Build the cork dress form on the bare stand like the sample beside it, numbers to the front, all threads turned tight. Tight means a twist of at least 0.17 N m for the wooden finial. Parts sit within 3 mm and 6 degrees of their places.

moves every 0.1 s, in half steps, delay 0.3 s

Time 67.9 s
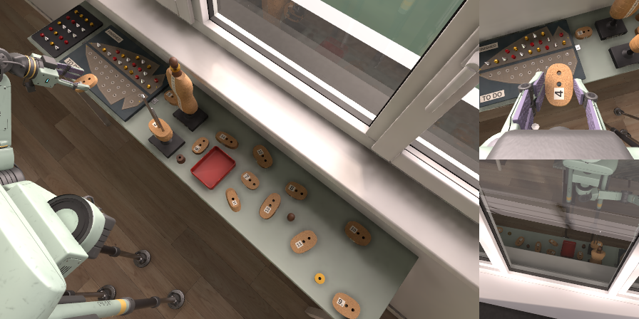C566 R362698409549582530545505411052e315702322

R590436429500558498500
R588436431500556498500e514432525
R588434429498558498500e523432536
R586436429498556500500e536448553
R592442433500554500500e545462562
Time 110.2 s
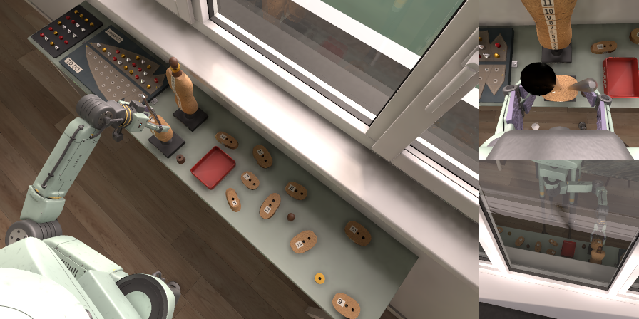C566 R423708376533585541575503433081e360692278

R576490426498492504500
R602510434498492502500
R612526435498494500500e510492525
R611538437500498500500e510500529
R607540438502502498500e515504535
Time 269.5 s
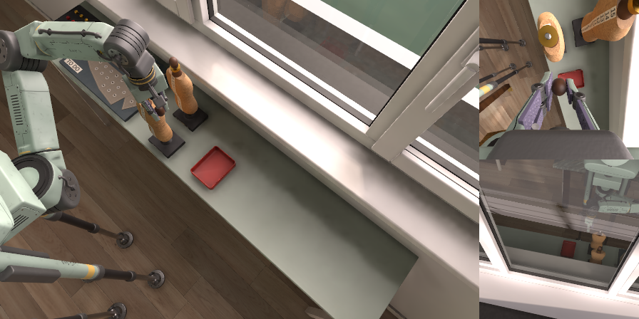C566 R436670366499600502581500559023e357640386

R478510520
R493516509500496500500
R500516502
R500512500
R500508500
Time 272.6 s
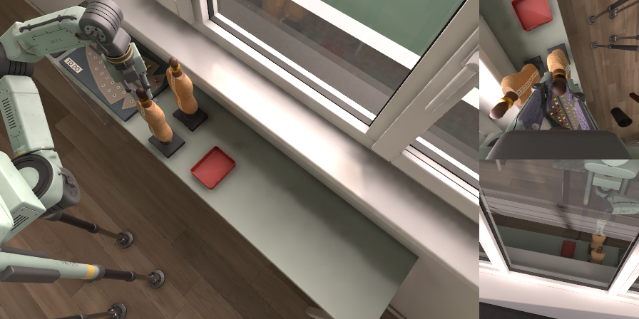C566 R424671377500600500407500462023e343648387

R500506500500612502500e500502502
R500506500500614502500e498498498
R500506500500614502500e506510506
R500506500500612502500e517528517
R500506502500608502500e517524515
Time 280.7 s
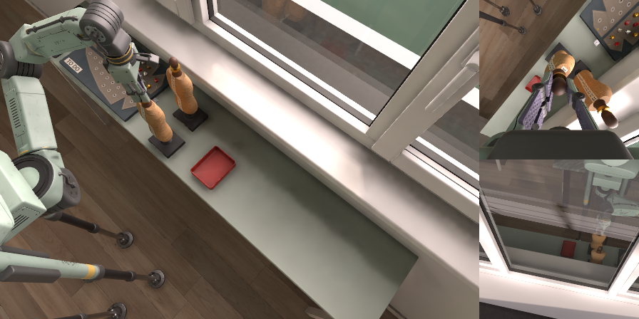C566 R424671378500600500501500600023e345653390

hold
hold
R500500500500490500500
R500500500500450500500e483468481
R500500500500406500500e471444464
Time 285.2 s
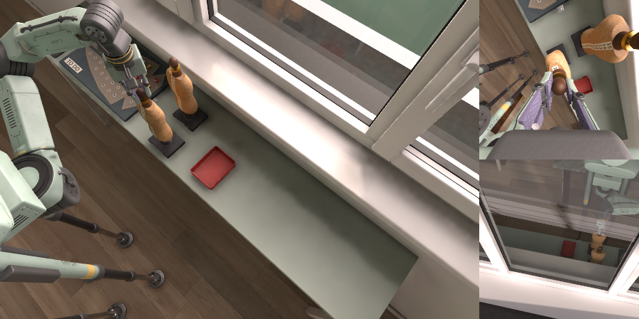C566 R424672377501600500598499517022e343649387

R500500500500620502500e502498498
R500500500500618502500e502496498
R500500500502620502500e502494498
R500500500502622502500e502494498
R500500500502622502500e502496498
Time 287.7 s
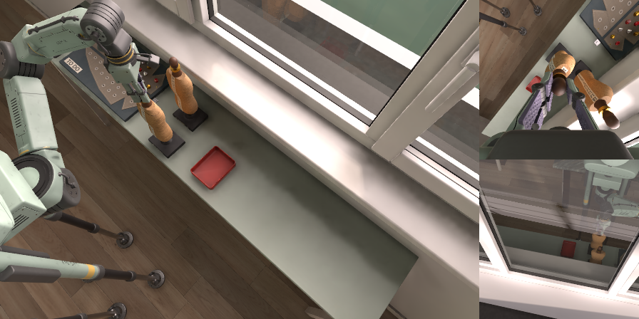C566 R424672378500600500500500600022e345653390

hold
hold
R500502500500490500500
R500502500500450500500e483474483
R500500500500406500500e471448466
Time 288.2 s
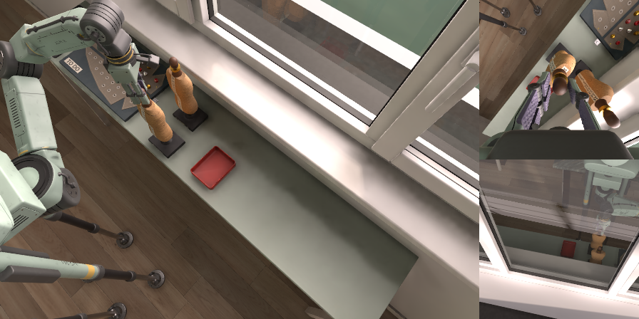C566 R424671377500600500501500600033e345653390

R498498500500386500500e467438455
R498500500502382498500e480460470
R500500500502378498500e493486489
R502500500500378498500e498498498
R500500500500380498500e500498498
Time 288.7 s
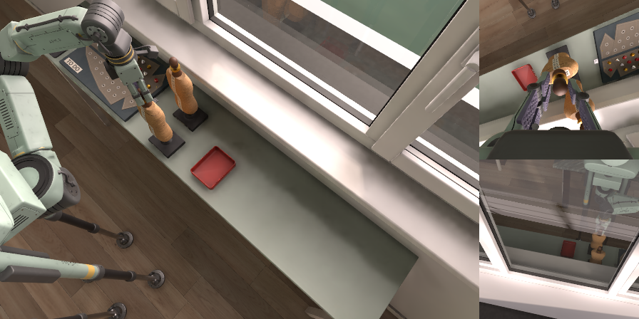C566 R424672377500600500446500584033e340644383

R500500500500378500500e498496498
R500500500500380500500e498496498
R500500500500382500500e502504502
R500500500500380498500e502506504
R500500500500378498500e500502502
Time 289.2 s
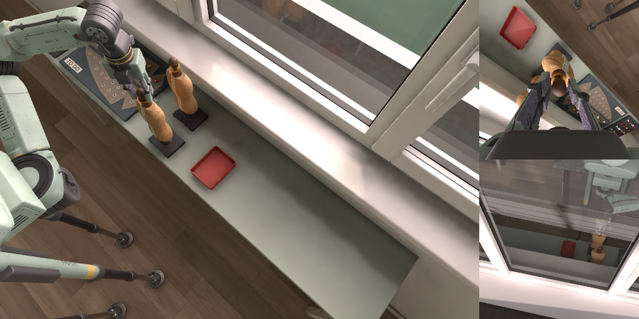C566 R424672377500600500401500487033e339641382

R500500500500380500500e500500500
R500500500500382500500e502502500
R500500500500380500500e502502502
R500498500500382500500e500498500
R500500500500382500500e498498498
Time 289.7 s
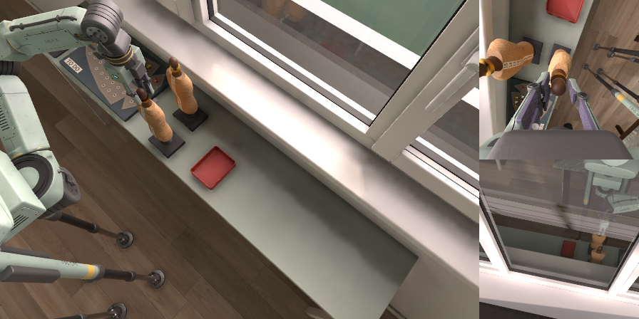C566 R424672377500600500478500402033e339642382

R500500500502380498500e498498498
R500500500502380498500e502506504
R500500500500380500500e502504504
R500500500500380500500e500500500
R500500500500380498500e498498498
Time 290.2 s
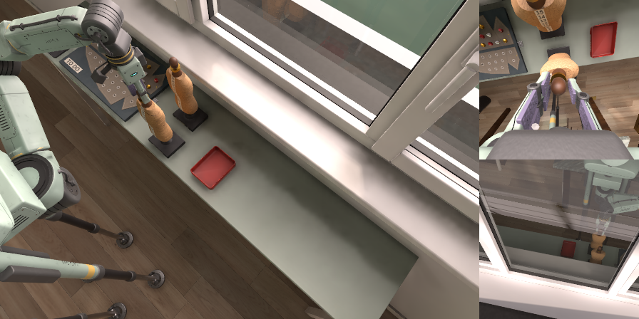C566 R424672377500600501578500437033e339642382

R500500500500378498500e498500500
R500500500500380500500e500500500
R500500500500380500500e502500500
R500500500500388498480e498498498
R500500500500428498500e498500500
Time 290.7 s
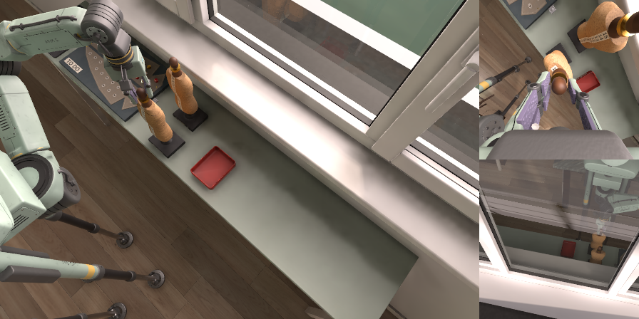C566 R424672377500600500595500532033e339642382

R500500500500474500500
hold
hold
hold
R498500498500500500500
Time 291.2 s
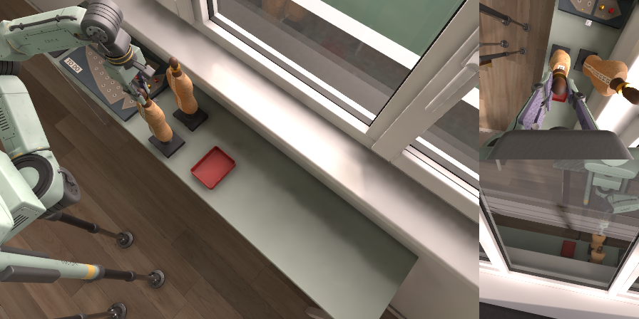C566 R424672378500600500547500588023e339641382

hold
R500500498500508500500
R500500500500550502500
R500500500500596502500
R500500500500620502500e520540528
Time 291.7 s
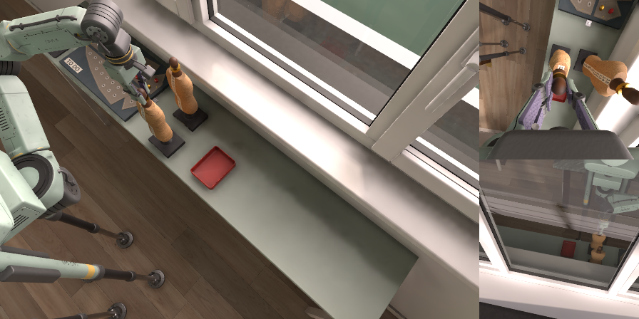C566 R424672378500600500546500589022e339641382

R498500498500622502500e506510506
R500500498500620502500e498496498
R500500500500622502500e500496498
R500500500500620502500e502498500
R500500500500620502500e504500502
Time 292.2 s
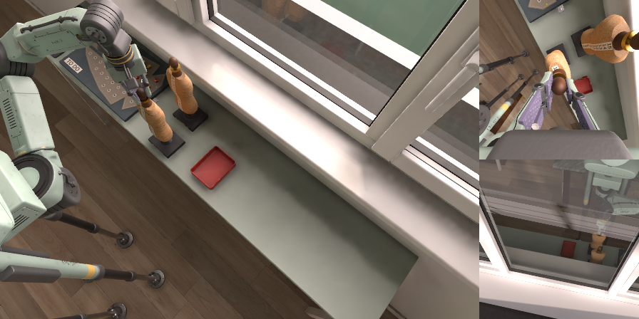C566 R424672377501600500596499529022e343649387

R500500500500618502500e504502502
R500500500502620502500e504498500
R500500500502618502500e504496498
R500500500502620502500e502494496
R502500500502622502500e502492496
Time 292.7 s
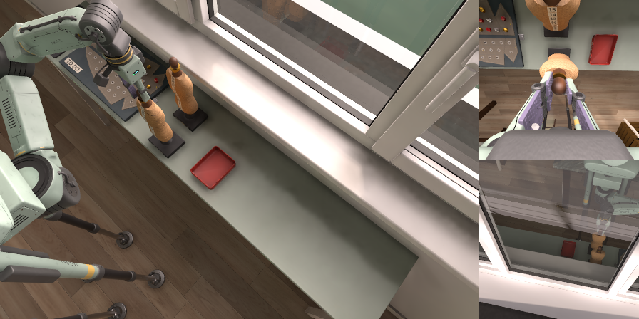C566 R424672377501600500567499426022e342649387

R502500498502622502500e502492498
R502500498502620502500e502496500
R500500500502622500500e502500500
R500500500500622500500e502502500
R500500498500622500500e502504502
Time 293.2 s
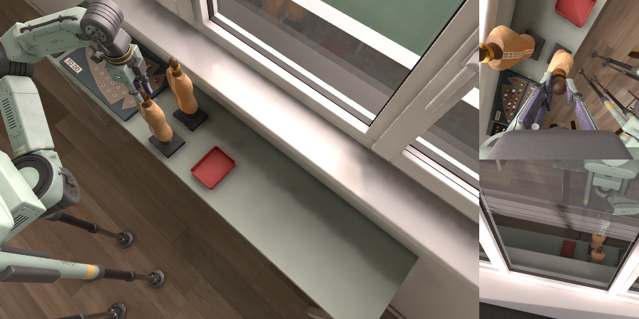C566 R424672378500600499464500407022e342649387

R502500498502622500500e504504502
R500500498500620500500e502502502
R500500498500620500500e496494496
R500500498500620500500e496492496
R500500498500620502500e504506504
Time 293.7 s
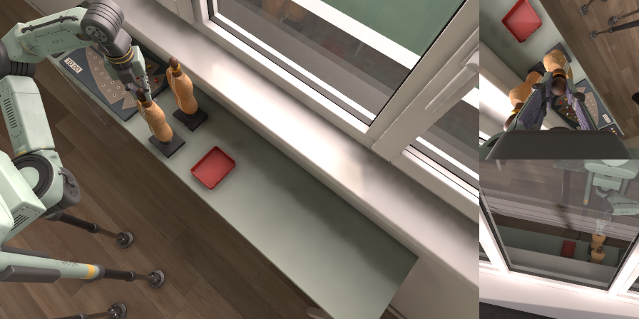C566 R424672378500600500400500491022e343649387

R500500498500622502500e507510507
R500500498500620502500e515524515
R498500498500612502500e515524515
R500500498500570502500e507510507
hold
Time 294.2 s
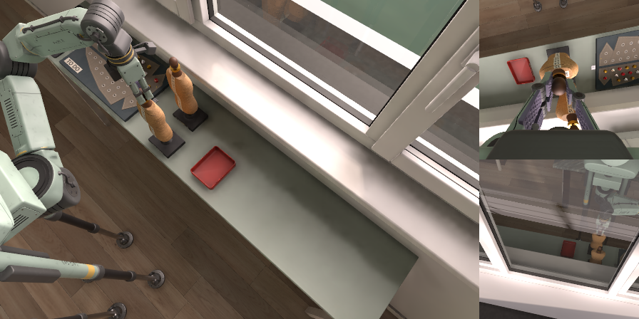C566 R424672378500600500459500591022e344652389

R498500498500504500500
hold
R500500498500500500510
hold
hold
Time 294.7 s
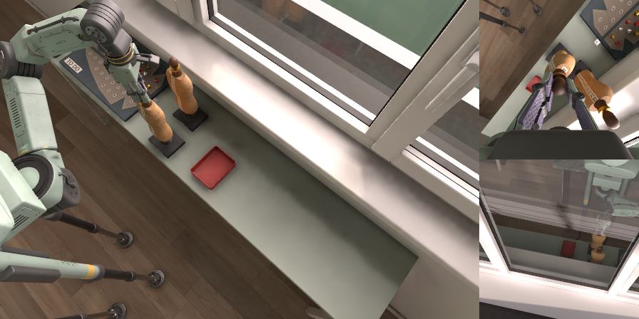C566 R424672378501600500500500600022e345653390

hold
R498500500500492500500
R498500500500452500500e487474485
R500500500500410500500e472448468
R500500500500390500500e469438457
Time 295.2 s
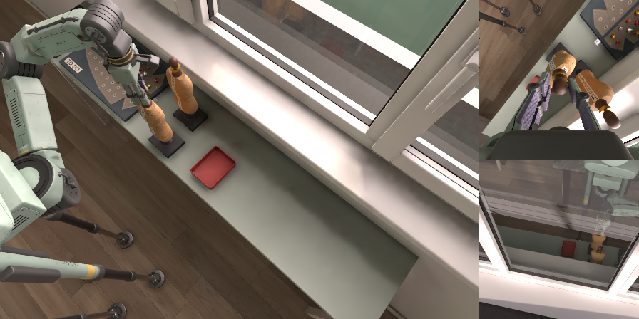C566 R424672377501600500500500600033e345653390

R500500500500390500500e480458468
R500500500500386500500e487476481
R500500500500388498500e496494496
R500500500500390498500e498500500
R500500500500386500500e500500500
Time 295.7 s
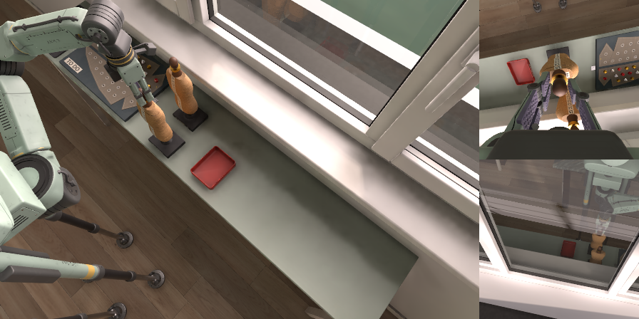C566 R424672377500600500424500565033e340642382

R500500500500388500500e502500500
R500498500502388500500e502502502
R500500500502388500500e504506504
R500500500500388498500e500500500
R500500500500388498500e496494496
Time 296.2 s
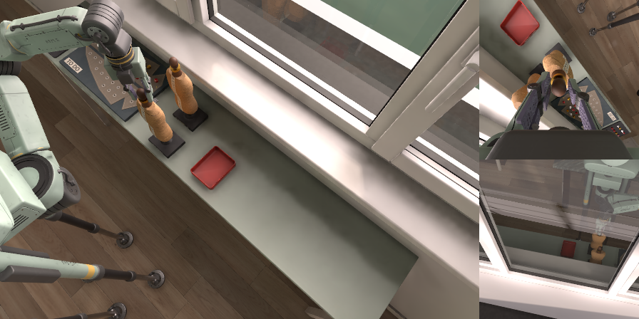C566 R424672377500600500406500467033e339642382

R500500500500386500500e498496498
R500500500500386500500e502504502
R500500500500390500500e502502502
R500500500500388500500e502502502
R500500500500396498480e498496496
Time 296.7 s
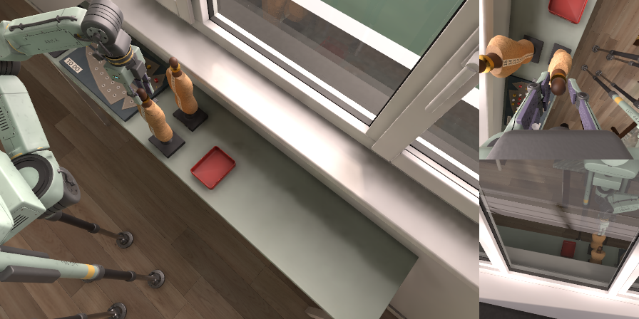C566 R424672377500600500472500404033e339641382

R500500500500432498500
R500500500500476500500
hold
hold
hold
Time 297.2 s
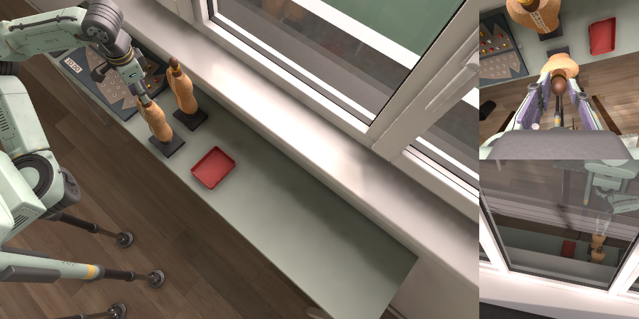C566 R424672377500600500558500419029e339641381

hold
hold
R500500500500508500500
R500500498500548500500
R502500498500592500500e525552540
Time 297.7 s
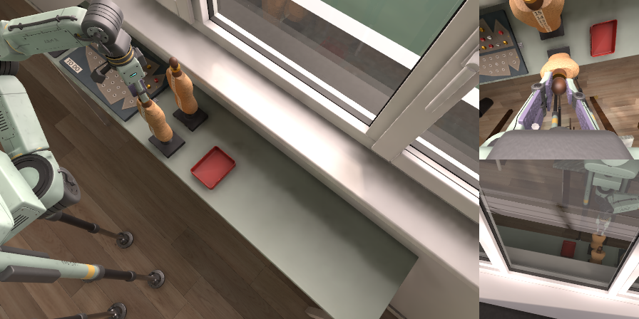C566 R424672378500600500559500419023e339640381

R502502500500614500500e520542530
R500502500500620500500e509518513
R500502498500618502500e502504502
R502502498500620502500e506508506
R502504498500618502500e506508506
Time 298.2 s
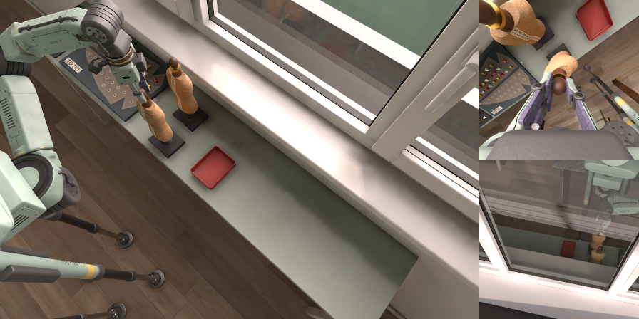C566 R424672378500600500497500400022e342648387

R500504498500618502500e502502502
R500504498498618502500e498498498
R500504498500620502500e498498498
R500506498500620502500e500498498
R500506498500612504500e504502502
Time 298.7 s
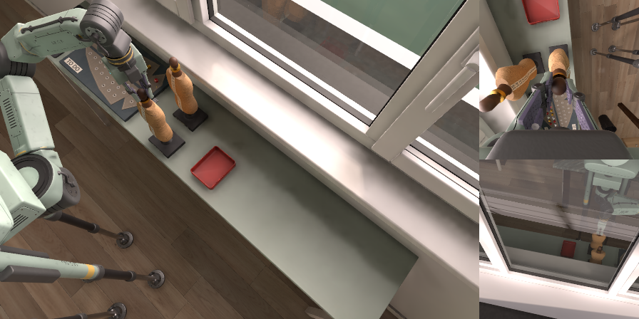C566 R424672378501600500415501447022e343649387

R498506498500572504500
hold
hold
hold
R498506498500508504500e498492496
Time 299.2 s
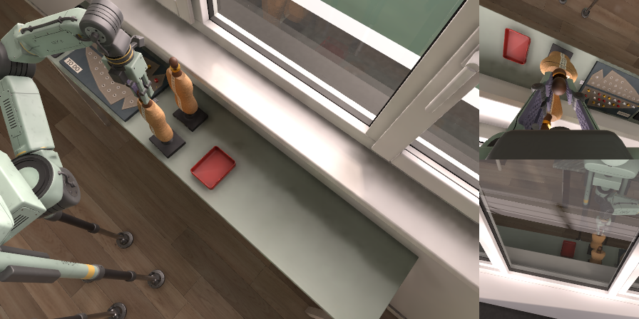C566 R424672378502600500407502538022e343650388

R498506498500514504500e496488494
R498506498500516504500e496488494
R498506498500516504500e496490494
R498506498500516504500
R498506498500516504500
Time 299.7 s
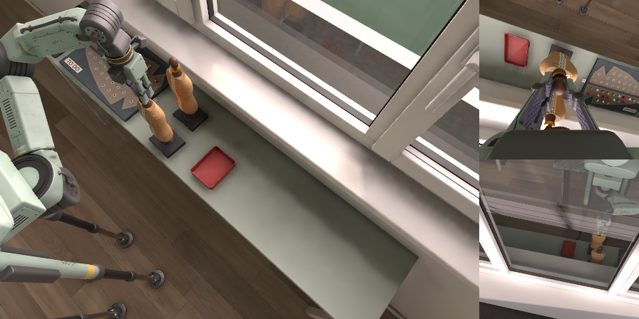C566 R424672378502600500411502545022e342649387

R498506498500516504500
R498506498500516504500
R496506498500518504500
R498506498500518504500e504502502
R498506498500516504500
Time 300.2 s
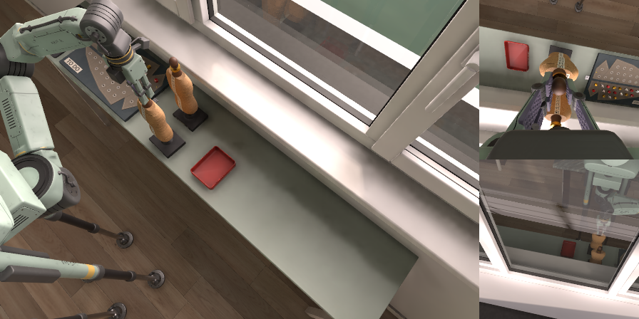C566 R425672378502600500417501556022e342650387

R498506498500516504500e498492496
R498506498502518504500e495486492
R496506498502516504500e497486492
R498506498502516504500
R498506500500518504500
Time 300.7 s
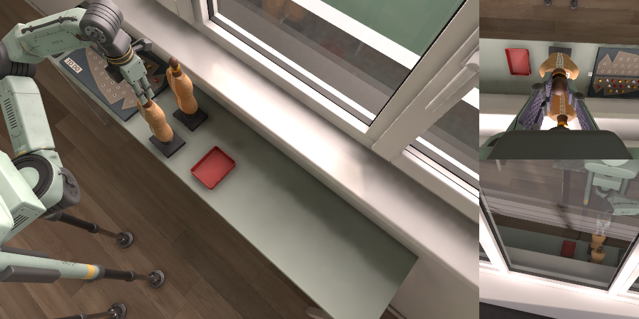C566 R425672378502600500424501565022e342650387

R498506500500518504500
R496506498502518504500
R496506498502518504500e504504502
R498506500500518504500
R498508500500518504500e502498500
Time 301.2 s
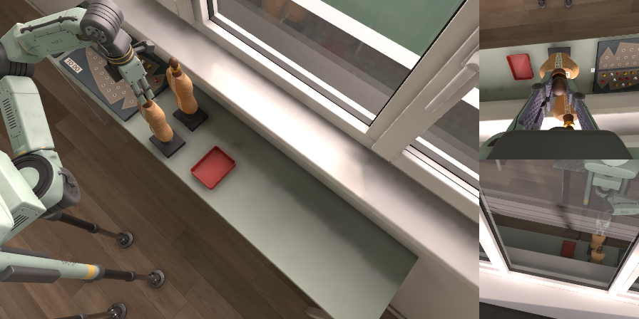C566 R425672378502600500434501575022e343650388

R498506500502518504500e496490496
R496506498502518504500e494488494
R496506498502518504500e496492494
R496508500502518504500
R498508500502518504500
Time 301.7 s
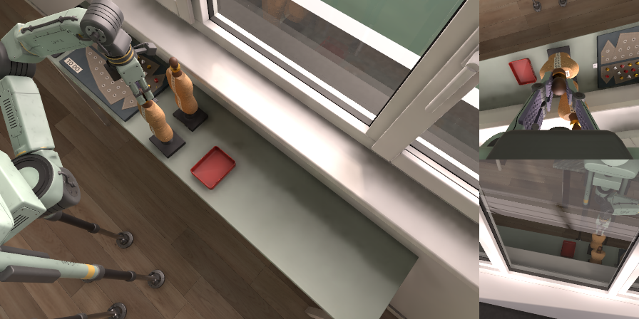C566 R425672378502600500444501583022e342649387

R498508500502518504500
R498508500502518504500e504504504
R496508500502518504500
R496508498502518504500
R496508500502520504500
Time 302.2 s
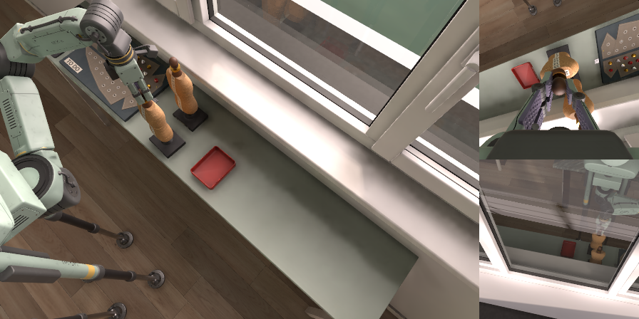C566 R425672378502600500455501589022e343650387

R498508500502520504500
R498508500502518502500
R496506504502516502500
R498506504502516502500
R498506504502516502500e500504502
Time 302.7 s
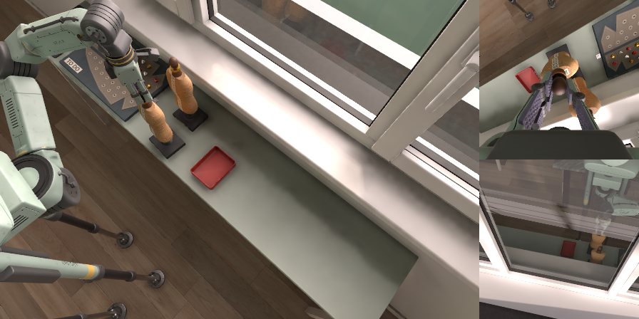C566 R425672377501600499468501595023e344651389

R498506504502516500500
R498506504502516500500
R500506504502516502500
R500506504502516502500
R500506504500516500500e500504502
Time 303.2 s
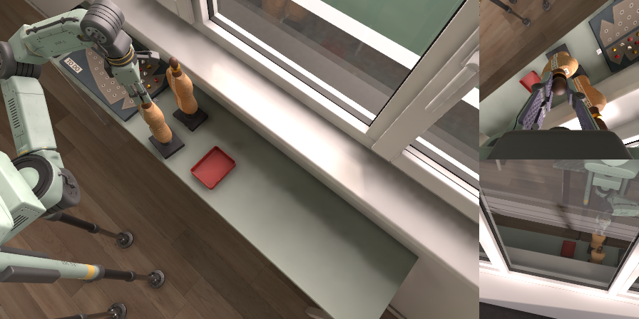C566 R424672377501600499480501598023e345653389

R500506504500516500500
R500506504500516500500e498502500
R502506502500514500500
R502506502500510500500
hold
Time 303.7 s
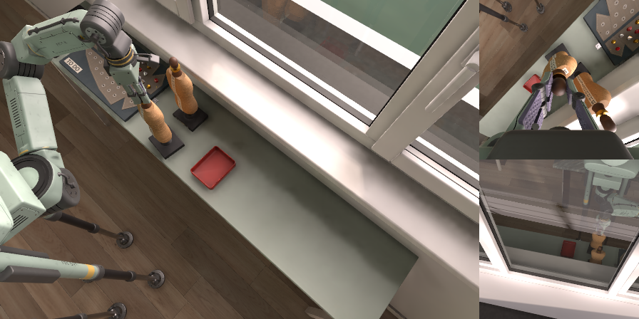C566 R424672377500600500494500600022e345654390

hold
R500504500
R500502500500502500510
R500502498
hold
hold
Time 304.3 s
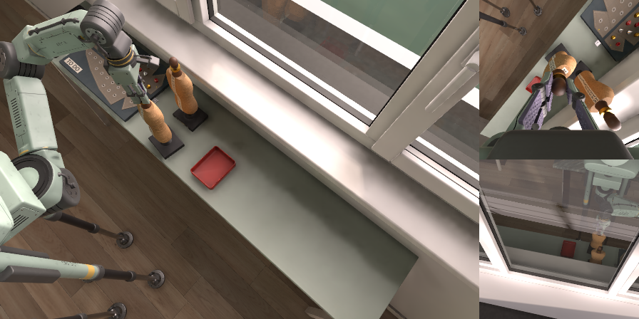C566 R424672377500600500499500600022e346654390

R500500502500492500500e492492495
R500498502500458500500e481472482
R498496500500426498500
R498496500500444498500e482468478
R500500500500478500500
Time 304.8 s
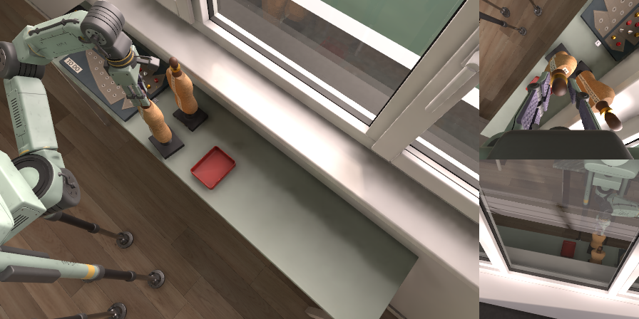C566 R424673377500600500498500600033e345654390

hold
hold
hold
R498500500500500500480
hold
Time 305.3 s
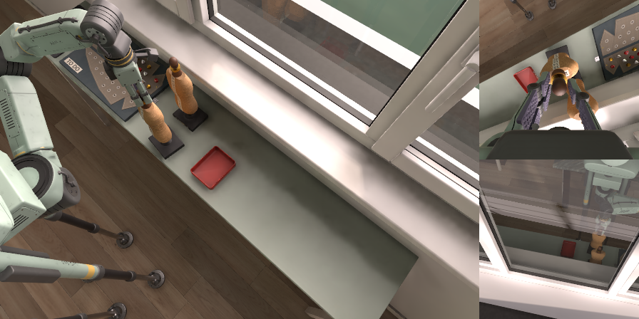C566 R424672377500600500462500593033e342647386

hold
hold
hold
hold
hold
hold
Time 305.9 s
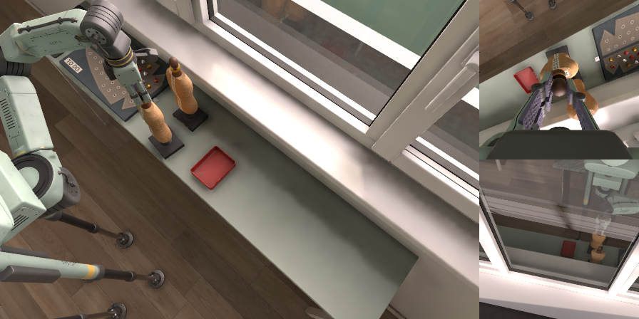C566 R424672377500600500462500593024e341648386

hold
R500502500
R500506500500502500500
R500506500500506500500
R500506500500512500500
R500506500502516502500
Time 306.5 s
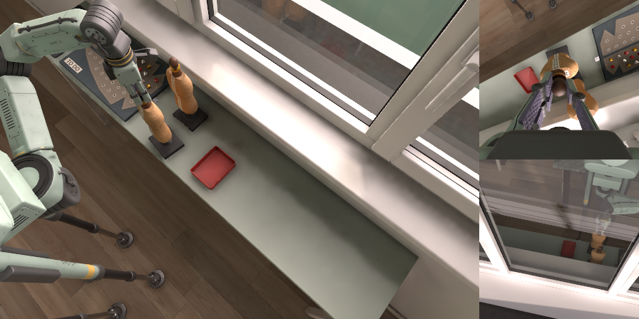C566 R424672377500600500462500593023e341648386

R500506500502516502500
R500506500502516502500
R500506500502516502500
R498506500502518502500e502504502
R498506500502518502500
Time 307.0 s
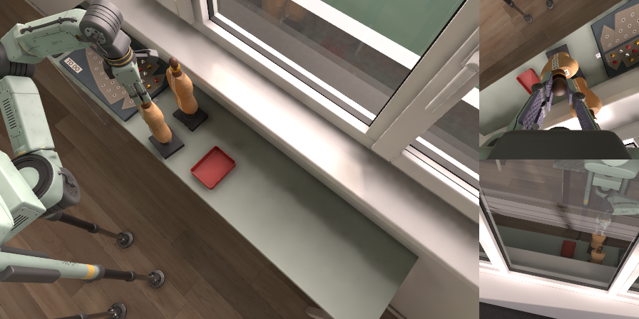C566 R424672377501600499471501596022e343650388

hold
R498506500502508502500
hold
hold
hold
